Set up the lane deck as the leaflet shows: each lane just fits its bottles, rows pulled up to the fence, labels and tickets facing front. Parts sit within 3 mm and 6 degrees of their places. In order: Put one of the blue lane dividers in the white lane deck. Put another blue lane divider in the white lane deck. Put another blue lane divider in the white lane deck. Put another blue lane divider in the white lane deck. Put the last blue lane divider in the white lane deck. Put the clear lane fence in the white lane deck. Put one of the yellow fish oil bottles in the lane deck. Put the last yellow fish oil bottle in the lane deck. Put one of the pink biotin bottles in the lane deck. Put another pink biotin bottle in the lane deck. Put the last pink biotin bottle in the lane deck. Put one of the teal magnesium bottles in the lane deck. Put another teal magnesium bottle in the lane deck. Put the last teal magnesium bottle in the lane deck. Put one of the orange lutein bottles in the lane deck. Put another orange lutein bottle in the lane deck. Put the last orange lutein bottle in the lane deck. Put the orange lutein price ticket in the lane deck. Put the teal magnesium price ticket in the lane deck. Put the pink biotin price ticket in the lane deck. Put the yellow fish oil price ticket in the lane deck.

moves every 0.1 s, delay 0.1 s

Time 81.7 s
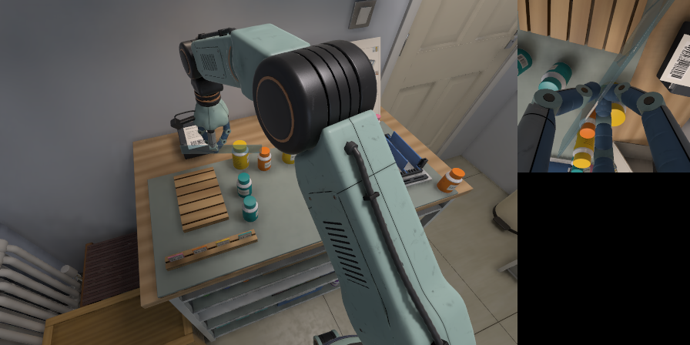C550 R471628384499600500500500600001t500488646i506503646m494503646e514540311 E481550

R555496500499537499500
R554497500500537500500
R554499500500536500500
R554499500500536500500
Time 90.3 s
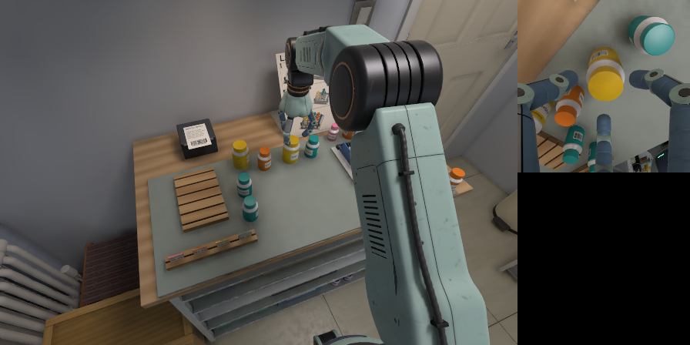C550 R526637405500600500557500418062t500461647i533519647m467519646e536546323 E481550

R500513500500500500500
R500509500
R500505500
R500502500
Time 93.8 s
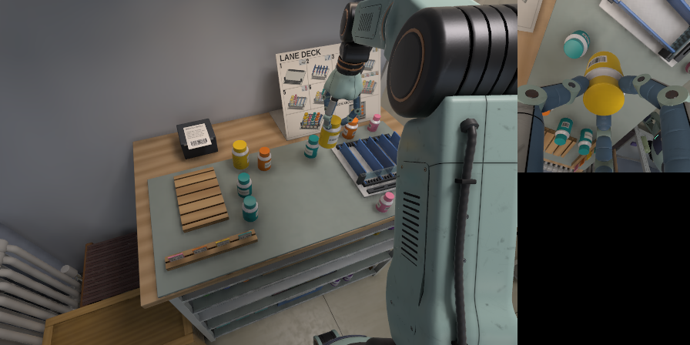C550 R556617397500600500534500406038t500474646i522513646m475515646e549533312 E481550

R551507486500514500500
R548509487499513499500
R542512489499510499500
R532515491500506499500
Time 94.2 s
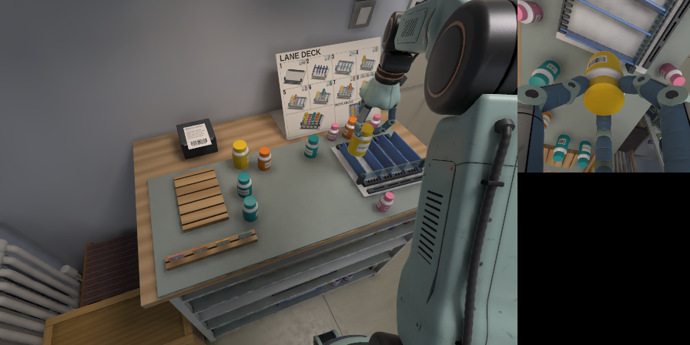C550 R578620391499600500514500401038t500474646i522513646m475515646e557531310 E481550

R521515494500503499500
R510512497500501500500
R503507499
Rm516493494
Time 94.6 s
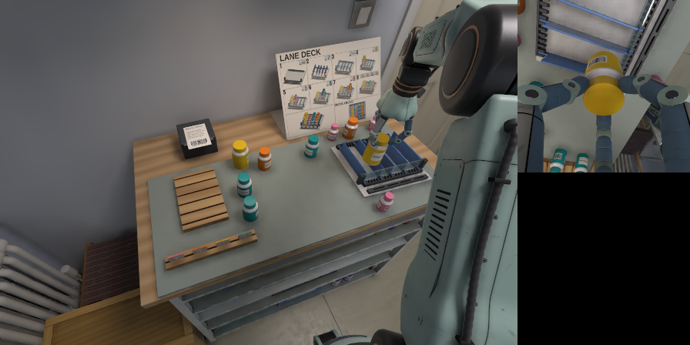C550 R588626388500600500508500400038t500474646i522513646m475515646e561533311 E481550

hold
hold
R500501499
R499504499
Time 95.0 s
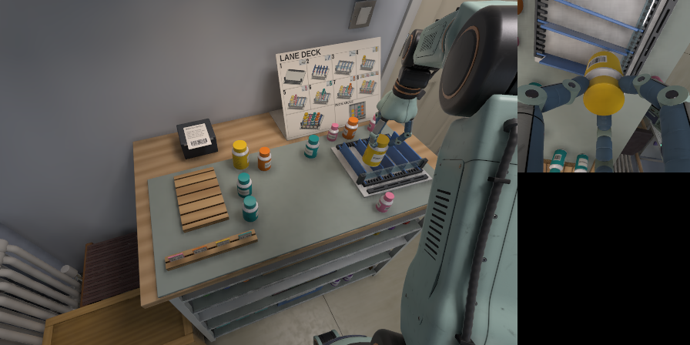C550 R588627388500600500508500400038t500474646i523513646m475515646e561533311 E481550

R499508499
R500512498
R501518498
R501522498
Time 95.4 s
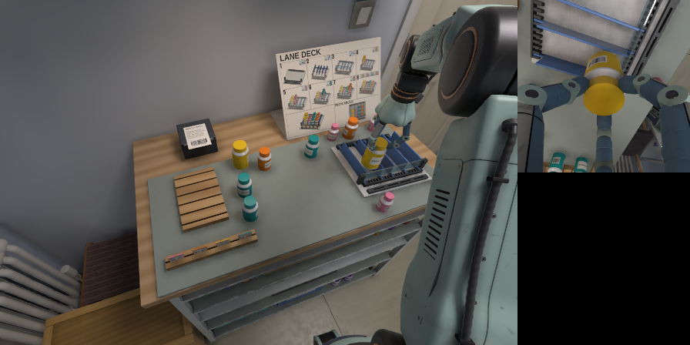C550 R587630388500600500508500400038t500474646i523513646m475515646e561533311 E481550

R500519498
R500514498
R500509499
R500506500
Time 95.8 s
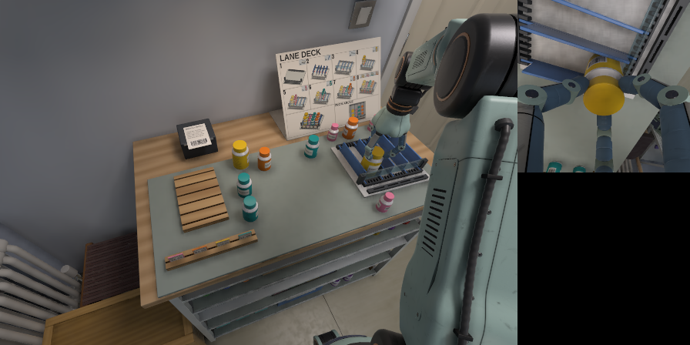C550 R588638387500600500508500400038t500474646i523513646m475515646e562535314 E481550

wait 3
Rt500506498i492496497m508496497
Rt500499500i499500500m501500500
Rt500498500i502501500m498501500
Rt500496500i503502500m497502500
Rt500492500i507504500m494503500
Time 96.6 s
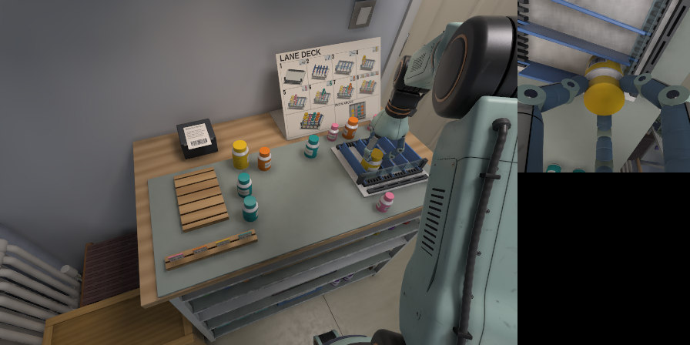C550 R588640387500600500508500400041t500473646i524514647m474516646e562536314 E481550

Rm494503500
Rm498501500
hold
Rm501499500
